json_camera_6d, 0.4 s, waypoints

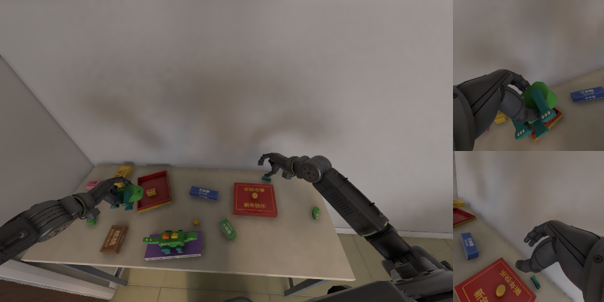R 149 72 660, -45 56 70, -29 -83 48, 38, tips 13 14 105, 20 65 106, 5 65 105, -8 34 55, -18 33 50. L -344 144 570, 36 41 83, 9 88 -47, 43, tips 13 -12 105, 19 -68 105, 5 -68 105, -8 -24 62, -17 -27 66. Base. Camera 745, 0 -72 -70
{"right": {"position": [0.149, 0.072, 0.660], "rotation": [-0.845, -0.007, -0.535, -0.295, -0.829, 0.476], "gripper": 0.038, "thumb": [0.013, 0.014, 0.105], "index": [0.020, 0.065, 0.106], "middle": [0.005, 0.065, 0.105], "ring": [-0.008, 0.034, 0.055], "little": [-0.018, 0.033, 0.050]}, "left": {"position": [-0.344, 0.144, 0.570], "rotation": [0.927, -0.249, -0.279, 0.092, 0.875, -0.475], "gripper": 0.043, "thumb": [0.013, -0.012, 0.105], "index": [0.019, -0.068, 0.105], "middle": [0.005, -0.068, 0.105], "ring": [-0.008, -0.024, 0.062], "little": [-0.017, -0.027, 0.066]}, "base": [0.000, 0.000, 0.000]}

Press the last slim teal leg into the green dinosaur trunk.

{"right": {"position": [0.182, 0.093, 0.744], "rotation": [-0.948, -0.217, -0.233, -0.015, -0.702, 0.712], "gripper": 0.026, "thumb": [0.013, 0.020, 0.104], "index": [0.020, 0.059, 0.105], "middle": [0.005, 0.060, 0.105], "ring": [-0.008, 0.034, 0.055], "little": [-0.017, 0.033, 0.049]}, "left": {"position": [-0.344, 0.144, 0.570], "rotation": [0.927, -0.249, -0.279, 0.092, 0.875, -0.475], "gripper": 0.028, "thumb": [0.017, -0.054, 0.089], "index": [0.018, -0.045, 0.100], "middle": [0.005, -0.045, 0.098], "ring": [-0.008, -0.024, 0.062], "little": [-0.015, -0.028, 0.065]}, "base": [0.000, 0.000, 0.000]}
